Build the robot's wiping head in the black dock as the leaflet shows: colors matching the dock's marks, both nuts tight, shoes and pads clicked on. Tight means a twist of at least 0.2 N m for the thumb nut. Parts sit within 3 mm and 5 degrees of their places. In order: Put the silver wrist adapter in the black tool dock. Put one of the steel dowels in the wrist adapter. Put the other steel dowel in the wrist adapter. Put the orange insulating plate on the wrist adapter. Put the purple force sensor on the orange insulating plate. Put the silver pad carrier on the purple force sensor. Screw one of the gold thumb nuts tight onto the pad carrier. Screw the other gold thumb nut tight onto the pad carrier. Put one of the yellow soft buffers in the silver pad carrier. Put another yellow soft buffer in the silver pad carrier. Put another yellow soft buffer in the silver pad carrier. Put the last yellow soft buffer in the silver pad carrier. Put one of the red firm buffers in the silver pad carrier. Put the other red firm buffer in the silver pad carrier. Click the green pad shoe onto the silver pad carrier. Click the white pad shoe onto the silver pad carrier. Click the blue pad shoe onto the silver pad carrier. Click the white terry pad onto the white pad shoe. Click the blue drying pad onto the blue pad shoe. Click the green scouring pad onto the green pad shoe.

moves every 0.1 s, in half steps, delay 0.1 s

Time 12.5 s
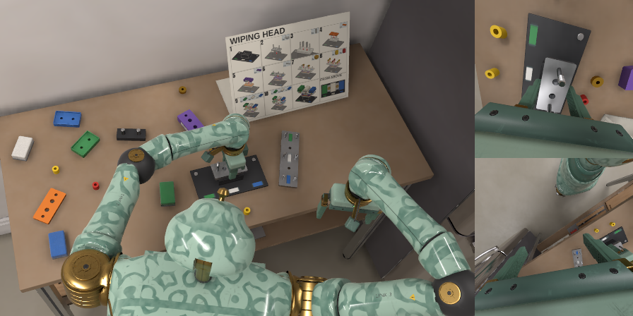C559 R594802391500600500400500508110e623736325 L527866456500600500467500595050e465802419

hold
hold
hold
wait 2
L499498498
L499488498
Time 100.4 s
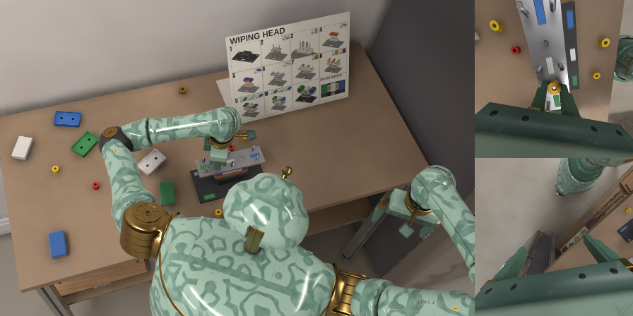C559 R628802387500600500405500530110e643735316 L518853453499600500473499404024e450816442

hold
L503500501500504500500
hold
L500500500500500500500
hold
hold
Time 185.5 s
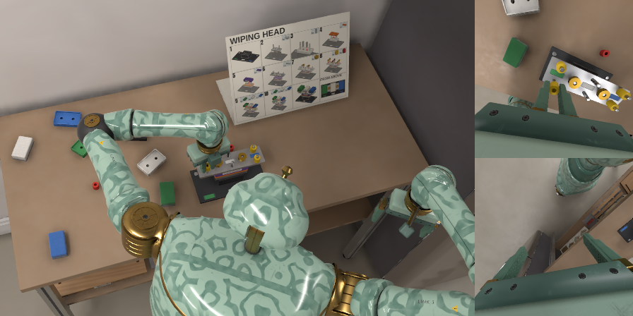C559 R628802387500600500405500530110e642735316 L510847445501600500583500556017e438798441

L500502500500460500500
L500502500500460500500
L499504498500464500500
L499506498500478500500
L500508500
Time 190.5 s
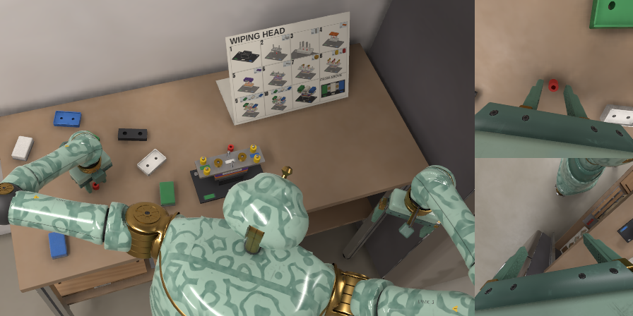C559 R628802387500600500405500530110e642735316 L428874440500600500571500570041e398786383

hold
hold
L500500500502500499474
hold
hold
L500498500
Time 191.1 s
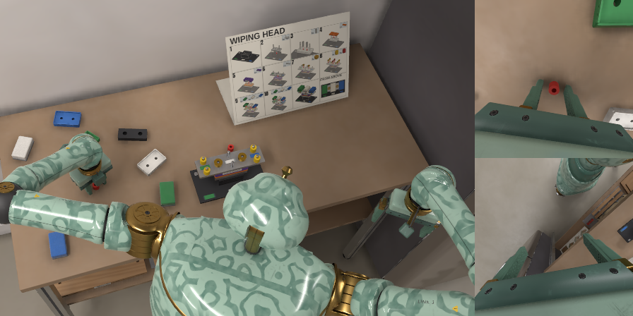C559 R628802387500600500405500530110e642735316 L428875440500600501571499570041e398786383

hold
hold
hold
hold
L510476503
L525454507
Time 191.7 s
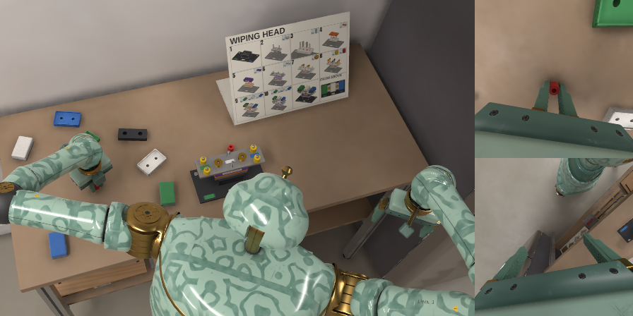C559 R628802387500600500405500530110e642735316 L429874440500600501571499570018e398786383

L554446517498502501500
L584452526498504501500
L605460535500506500500
L612466537499506498500
L614468536499506498500
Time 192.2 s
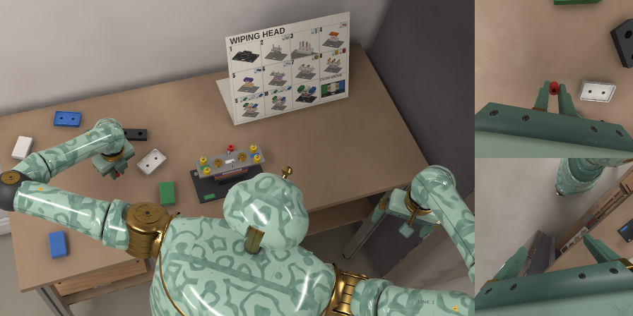C559 R628802387500600500405500530110e642735316 L453861448500600500574500567018e401790397

L612468537500506500500
L612468537500508500500e556526605
L612470537500508500500
L612468537500508500500
L614470536500506500500
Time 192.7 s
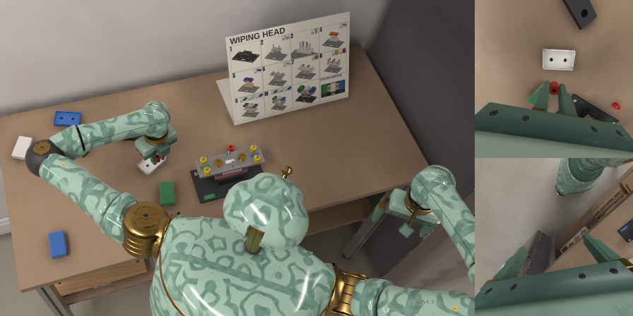C559 R628802387500600500405500530110e642735316 L479854457500600500578500563018e416796423

L614468536500506500500
L614470531499508498500
L616468524499508498500
L614468514502506499500
L608470495502504499500
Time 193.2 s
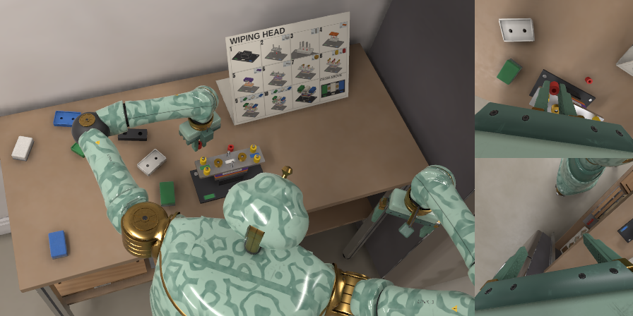C559 R628802387500600500405500530110e642735316 L509846464500600499581501558018e441795443

L597476478500504500500
L571494473499504498500
L546510479
L519514488
L505506496
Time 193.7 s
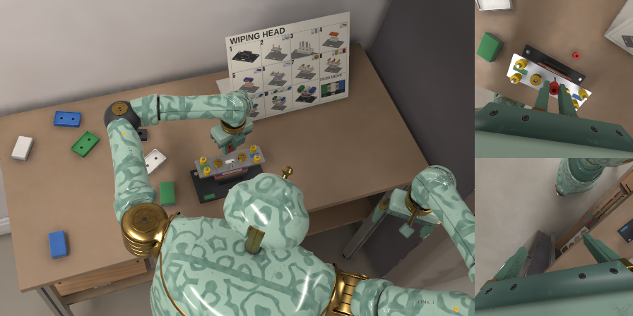C559 R628802387500600500405500530110e642735316 L526845460500600499583501556018e455793448

hold
hold
L498498501502500499500
L499498503
L499500503502500499500
L499504503
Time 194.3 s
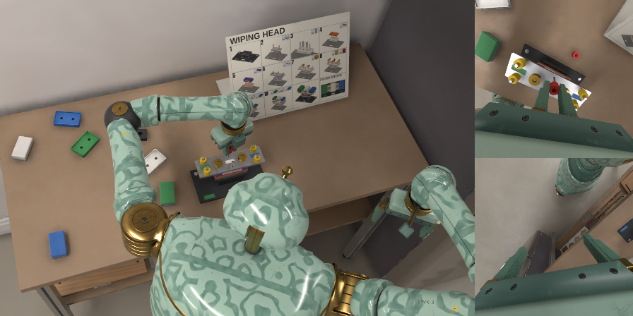C559 R628802387500600500405500530110e642735316 L526845460500600500583499556018e455794448

L500506500502510499500
L500504500500524500500
L499502498501536502500
L499502498501540502500
L500502500502542499500
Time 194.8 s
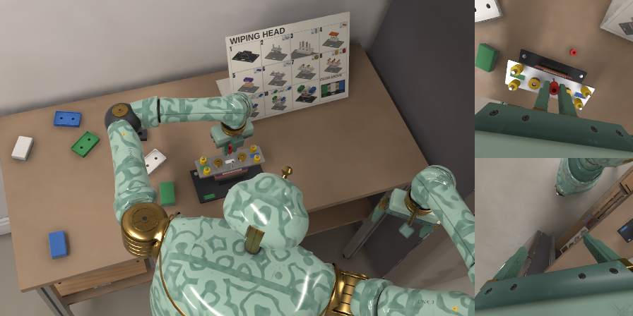C559 R628802387500600500405500530110e642735316 L526846460500600501593500537018e455796448

L500502500500540500500
L500504500500540500500
L500502500500540500500
L500504500502540499500
L500504500500540500500
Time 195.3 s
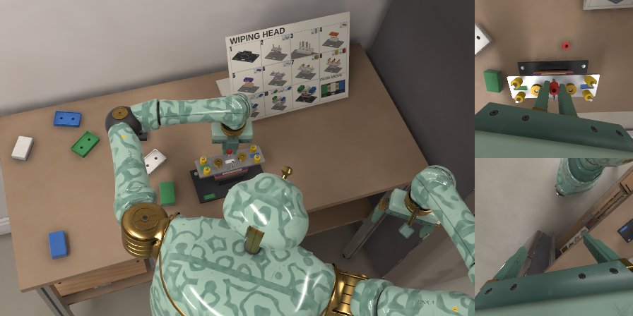C559 R628802387500600500405500530110e642735316 L526847460501600501600499501017e455799448

L500506500500540500500
L500504500500540500500
L500504500502530499500
L500508500502514499500
L500512500
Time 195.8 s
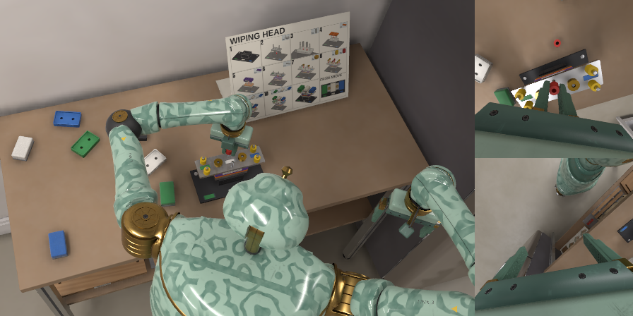C559 R628802387500600500405500530110e642735316 L526848460501600501596499473017e455802447

L502512499500500500500
L500510500
L500512500
L500512500
L500512500
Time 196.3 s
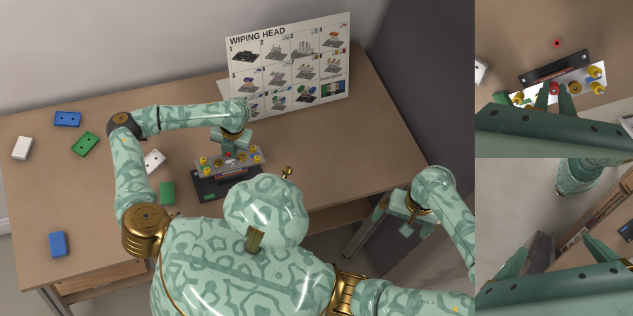C559 R628802387500600500405500530110e642735316 L526852460501600501596500473018e455804447

L500510500
L502508499
hold
L500502500
hold
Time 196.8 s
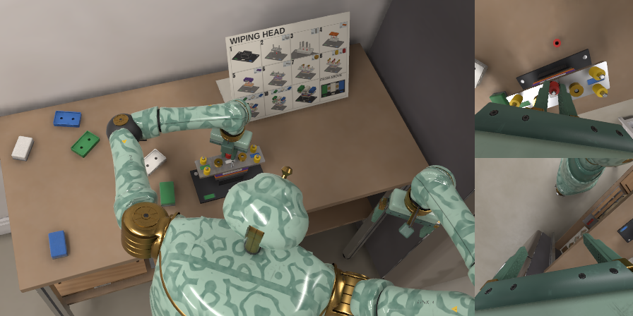C559 R628802387500600500405500530110e642735316 L526853460501600501596500473018e455806447

hold
L500500500500500500510
L500500500500500500509
hold
hold
L499486498
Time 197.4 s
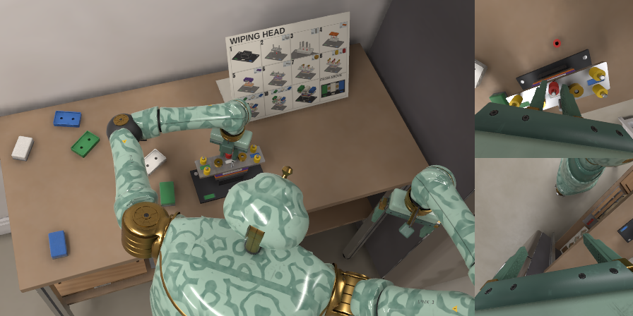C559 R628802387500600500405500530110e642735316 L526853460501600501596500473027e455806447

L499464498
L503460514500496500500
L508476540500490500500
L512508562498482501500
L516540571498476501500
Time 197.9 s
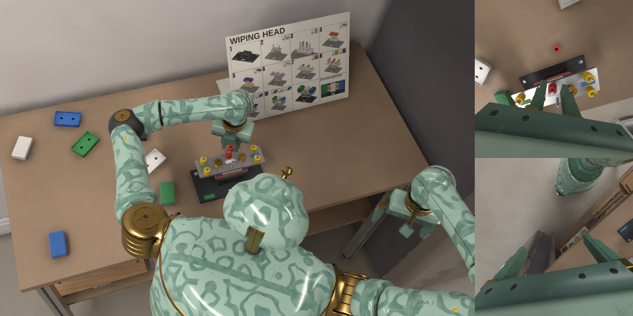C559 R628802387500600500405500530110e642735316 L528849469500600500598500482027e458802448

L514564568500474500500
L512572556502476499500
L509566539502480499514
L505554522502486499500
L501536508502492499500
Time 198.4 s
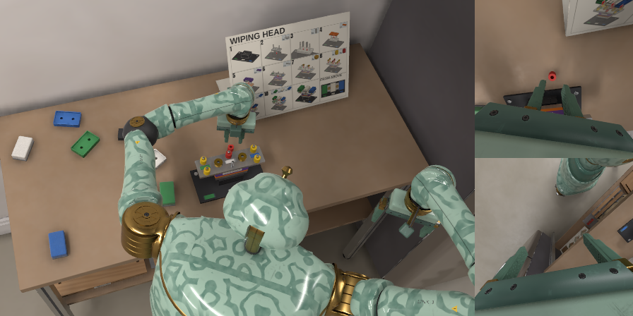C559 R628802387500600500405500530110e642735316 L530864480500600499600500498041e466811448

L501516502
hold
hold
hold
L499500498
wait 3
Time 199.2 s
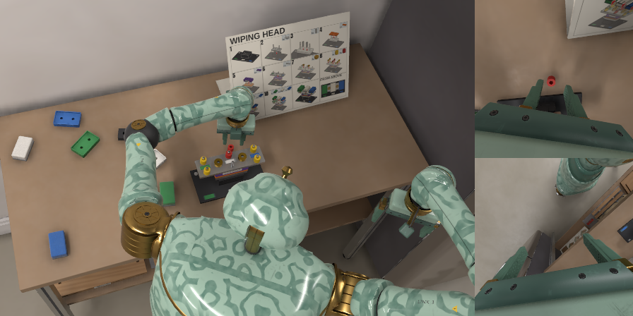C559 R628802387500600500405500530110e642735316 L530867480500600500600500500041e466812447

L496516495
L491536493
L491544495
L497538497
L499522498
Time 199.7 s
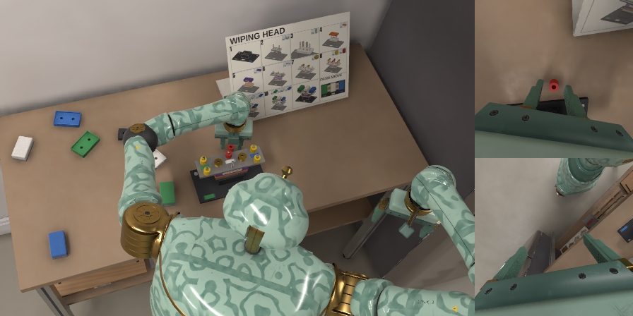C559 R628802387500600500405500530110e642735316 L529874479500600500600500500041e465817446

L499508498
hold
L499498498499500498474
hold
hold
